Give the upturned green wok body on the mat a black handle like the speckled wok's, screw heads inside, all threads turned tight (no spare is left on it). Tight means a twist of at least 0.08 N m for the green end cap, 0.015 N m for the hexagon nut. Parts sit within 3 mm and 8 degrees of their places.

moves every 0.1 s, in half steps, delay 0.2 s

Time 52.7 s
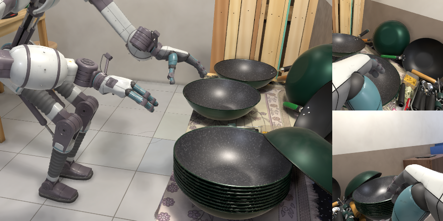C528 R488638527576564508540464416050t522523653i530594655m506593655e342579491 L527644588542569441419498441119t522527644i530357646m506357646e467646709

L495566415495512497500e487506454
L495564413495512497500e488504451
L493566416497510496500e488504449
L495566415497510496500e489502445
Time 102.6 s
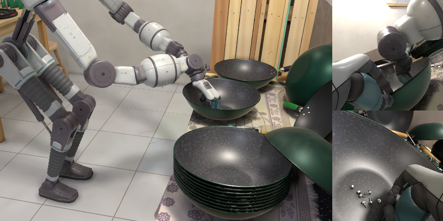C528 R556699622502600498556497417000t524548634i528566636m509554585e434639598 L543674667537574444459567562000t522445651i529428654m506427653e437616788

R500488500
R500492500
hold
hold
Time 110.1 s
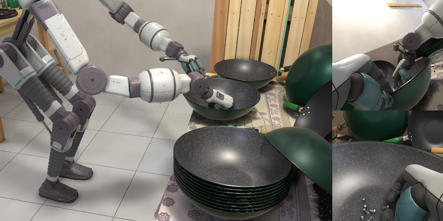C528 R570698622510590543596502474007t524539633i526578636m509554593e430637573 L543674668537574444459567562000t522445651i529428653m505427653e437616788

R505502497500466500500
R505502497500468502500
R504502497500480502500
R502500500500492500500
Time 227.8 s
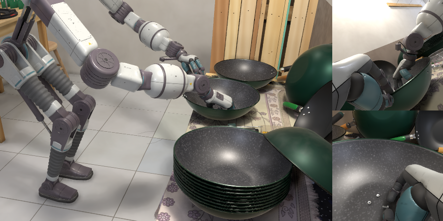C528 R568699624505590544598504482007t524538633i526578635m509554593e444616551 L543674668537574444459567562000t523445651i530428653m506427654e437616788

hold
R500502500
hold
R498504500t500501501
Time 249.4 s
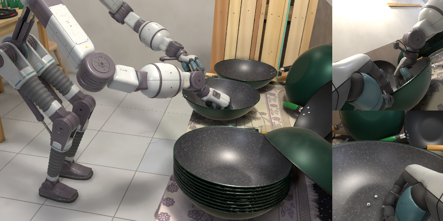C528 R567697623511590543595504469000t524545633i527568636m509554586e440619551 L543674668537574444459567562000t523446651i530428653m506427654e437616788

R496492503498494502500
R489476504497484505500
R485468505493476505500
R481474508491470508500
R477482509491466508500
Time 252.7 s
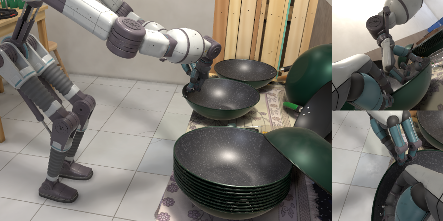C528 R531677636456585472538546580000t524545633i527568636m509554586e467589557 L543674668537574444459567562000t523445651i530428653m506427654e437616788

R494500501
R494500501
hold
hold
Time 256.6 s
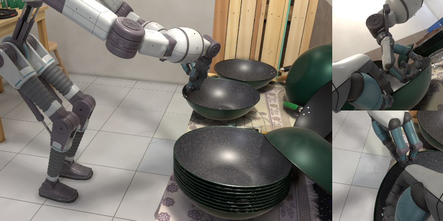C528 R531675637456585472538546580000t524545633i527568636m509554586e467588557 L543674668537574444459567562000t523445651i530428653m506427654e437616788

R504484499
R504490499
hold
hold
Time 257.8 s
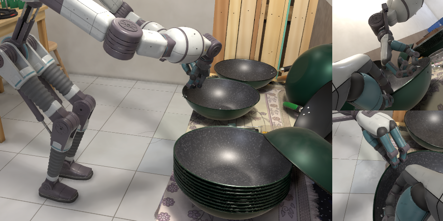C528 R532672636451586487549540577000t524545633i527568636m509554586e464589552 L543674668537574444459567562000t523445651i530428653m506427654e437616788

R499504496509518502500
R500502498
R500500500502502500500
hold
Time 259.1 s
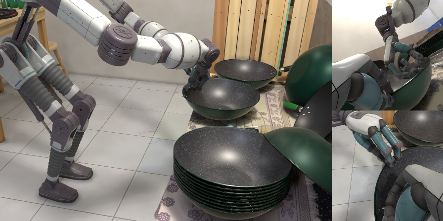C528 R531675636449586496556537574000t524545633i527568636m509554586e461593549 L543674668537574444459567562000t523445651i530428653m506427654e437616788

R496508501
R496506501
hold
R498500500
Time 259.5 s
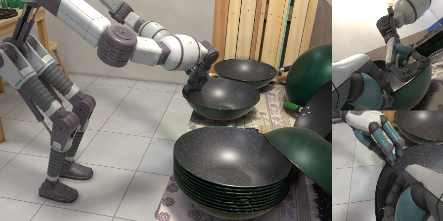C528 R530677637449586496556537574000t524545633i527568636m509554586e460594549 L543674668537574444459567562000t523445651i530428653m506427654e437616788

hold
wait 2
R500502500
hold
R498502500
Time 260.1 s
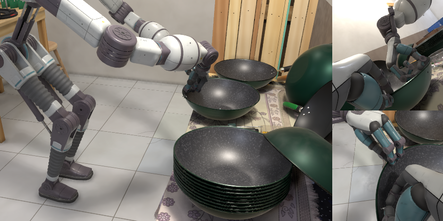C528 R530677637449586496556537574000t524545633i527568636m509554586e460594549 L543674668537574444459567562000t523445651i530428653m506427654e437616788

hold
R498502500
R498502500
hold
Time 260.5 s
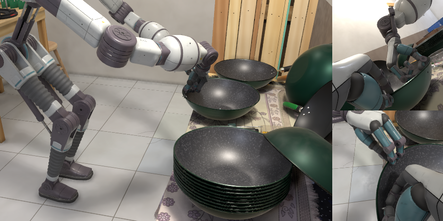C528 R530677637449586496556537574000t524545633i527568636m509554586e460594549 L543674668537574444459567562000t523445651i530428653m506427654e437616788

R498500500
hold
R498500500
hold
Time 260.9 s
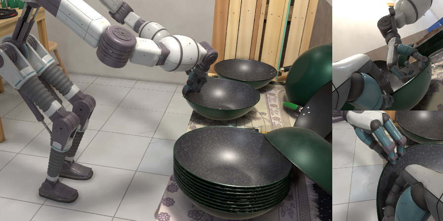C528 R529678637449586496556537574000t524545633i527568636m509554586e460594549 L543674668537574444459567562000t523445651i530428653m506427654e437616788

R498502500
hold
R498502500
hold
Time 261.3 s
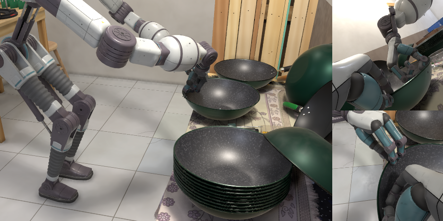C528 R529678637449586496556537574000t524545633i527568636m509554586e460595549 L543674668537574444459567562000t523445651i530428653m506427654e437616788

hold
R504496499
R508492498
R508488498e508486500
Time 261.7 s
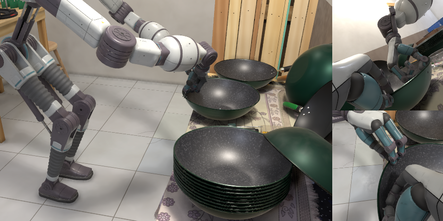C528 R529678637449586496556537574000t524545633i527568636m509554586e460594549 L543674668537574444459567562000t523445651i530428653m506427654e437616788

R508486498
R506484499
R502486500
R504486499
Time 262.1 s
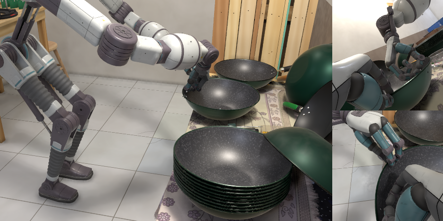C528 R531675637449586496556537574000t524545633i527568636m509554586e461592549 L543674668537574444459567562000t523445651i530428653m506427654e437616788

R504486499
hold
R502496500
hold
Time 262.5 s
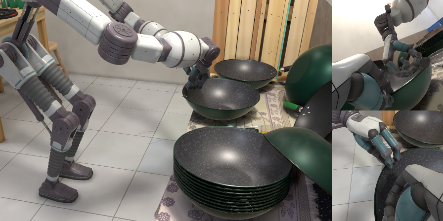C528 R531672636449586496556537574000t524545633i527568636m509554586e461591548 L543674668537574444459567562000t523445651i530428653m506427654e437616788

hold
R495500503498500488500 Lt504483493
R491498506496500478500
R492498502497500484500
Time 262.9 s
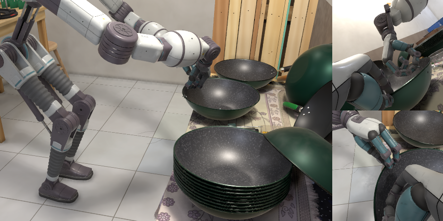C528 R531672637454588495558535573000t524545633i527568636m509554586e461591547 L543674668537574444459567562000t523445651i530428653m506427654e437616788

hold
hold
hold
hold
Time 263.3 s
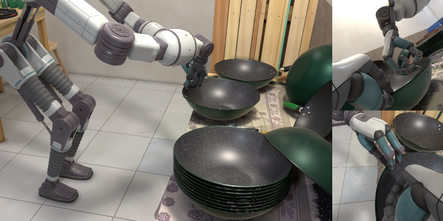C528 R531672637458590494560533573000t524545633i527568636m509554586e459590544 L543674668537574444459567562000t523446651i530428653m506427654e437616788

R500504500
R500510500
R498514500
R498512500
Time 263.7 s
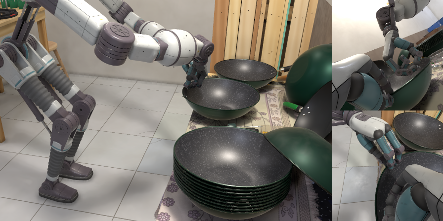C528 R531673637458590494560533573000t524545633i527568636m509554586e459591545 L543674668537574444459567562000t523446651i530428653m506427654e437616788

R498512498
R498512498
R496512501
R496508501
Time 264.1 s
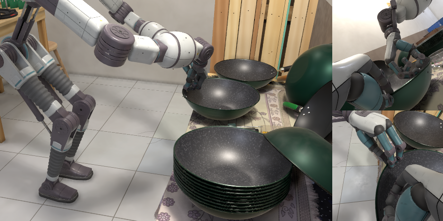C528 R530676637458590494560533573000t524545633i527568636m509554586e459592545 L543674668537574444459567562000t523446651i530428653m506427654e437616788

R496504501
R498502500
hold
hold
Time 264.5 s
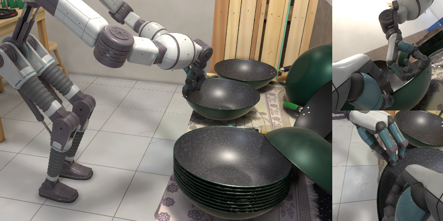C528 R530677637458590494560533573000t524545633i527568636m509554586e458593545 L543674668537574444459567562000t523446651i530428653m506427654e437616788

hold
R498500500
hold
R498500500
hold
R498500500
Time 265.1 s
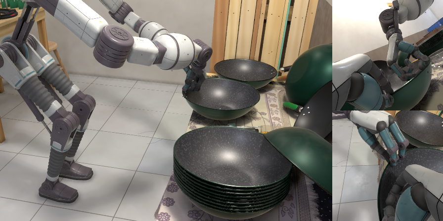C528 R529677637458590494560533573000t524545633i527568636m509554586e458593545 L543674668537574444459567562000t523446651i530428653m506427654e437616788

hold
hold
R500500502
R498498502
hold
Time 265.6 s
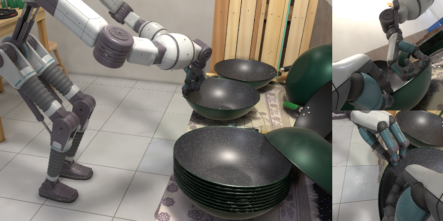C528 R529677637458590494560533573000t524545633i527568636m509554586e458593545 L543674668537574444459567562000t523446651i530428653m506427654e437616788

hold
hold
hold
hold
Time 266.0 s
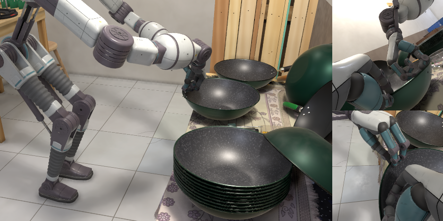C528 R529677637458590494560533573000t524545633i527568636m509554586e458593545 L543674668537574444459567562000t523446651i530428653m506427654e437616788

R498502500
Lt502483493
hold
R500500500
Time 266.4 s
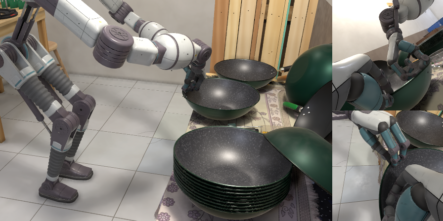C528 R528677637458590494560533573000t524545633i527568636m509554586e458593545 L543674668537574444459567562000t523445651i530428653m506427654e437616788

hold
R498502500
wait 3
R500502500501500504500
R500502500502500508500
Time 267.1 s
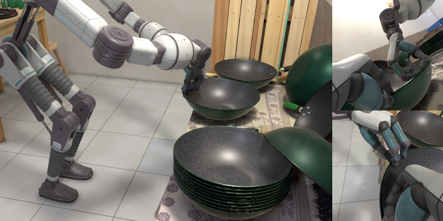C528 R528677637458590494560533573000t524545633i527568636m509554586e458593545 L543674668537574444459567562000t523445651i530428653m506427654e437616788

R500502498502498510500
R500504498502498510500
R500504500500500512500e511496516
R500502500501498514500
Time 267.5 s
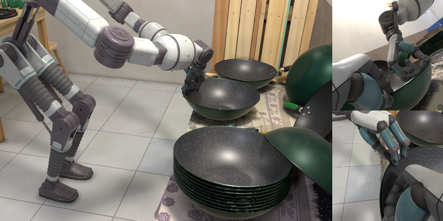C528 R528677637453588495557535574000t524545633i527568636m509554586e459594547 L543674668537574444459567562000t523445651i530428653m506427654e437616788

R500504500502498512500
R500504500502498512500
R500504500501498514500
R500502500501498514500
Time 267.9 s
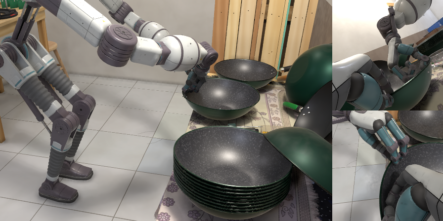C528 R528678637445583495553539575000t524545633i527568636m509554586e461594551 L543674668537574444459567562000t523445651i530428653m506427654e437616788

R500502500502500512500
R500502500502500512500
R500502498
hold
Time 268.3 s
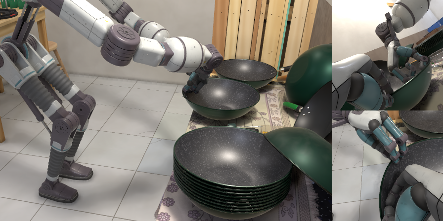C528 R527678637437577496548543576000t524545633i527568636m509554586e463595556 L543674668537574444459567562000t523445651i530428653m506427654e437616788

hold
Rt501502500
Rt500501500i500499500
Rt500499500i500501500
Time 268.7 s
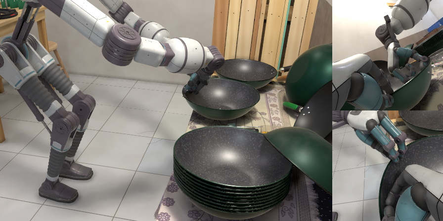C528 R527678637435576496547544576000t524545633i527568636m509554586e463595557 L543674668537574444459567562000t523445651i530428653m506427654e437616788

hold
Rt500498500i500502500
Rt500498500
Rt500496500i499504500
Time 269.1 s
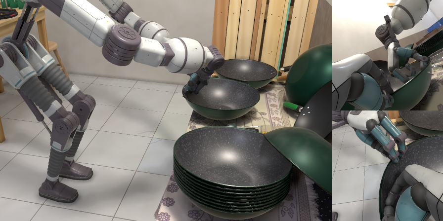C528 R527678637435576496547544576000t524544633i527569635m509554586e463595556 L543674668537574444459567562000t523446651i530428653m506427654e437616788

Rt500496500i499504500
Rt500496500
Ri500501500
Ri500499500
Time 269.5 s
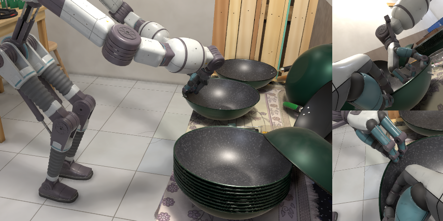C528 R527678637435576496547544576002t524541633i527573636m509554586e463595557 L543674668537574444459567562000t523445651i530428653m506427654e437616788

Ri500499500
hold
R502500500t501499501
R506498499
R510494498t501500501
R514492497t500502500i500502500m500500503
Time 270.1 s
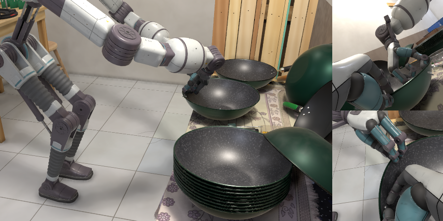C528 R528678637435576496547544576004t524539633i527572636m509554586e464595557 L543674668537574444459567562000t523446651i530428653m506427654e437616788

R518492496t500503500m500500505
R520490496t500503500i500501500m500500505
R514494497m500500504
R506498499
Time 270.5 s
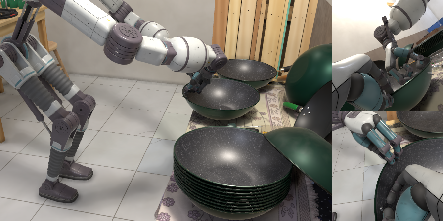C528 R531676636435576496547544576002t524542633i527574636m509554590e465594559 L543674668537574444459567562000t523445651i530428653m506427654e437616788

hold
hold
R515460493e511476494
R529422484502498500500e518458486
R531410461505492495500e508456470
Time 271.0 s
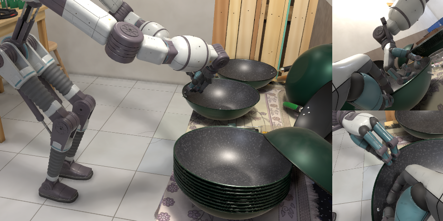C528 R532675636435576496547544576001t525542633i527574636m509554592e466592559 L543674668537574444459567562000t523445651i530428653m506427654e437616788

R518424439509488492500e495466454
R517430423512486489500e485470446
R514440416512484489500e482476449
R516460409514484487500e480482453
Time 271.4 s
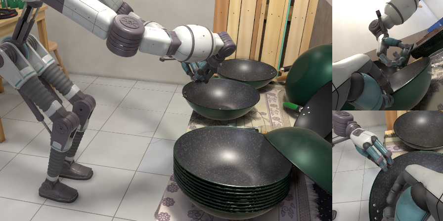C528 R538657626439579496544538581001t525542633i527574636m509554592e466584550 L543674668537574444459567562000t523445651i530428653m506427654e437616788

R516478409514484487500
R509492441509488494500
R502500479502496500500
hold
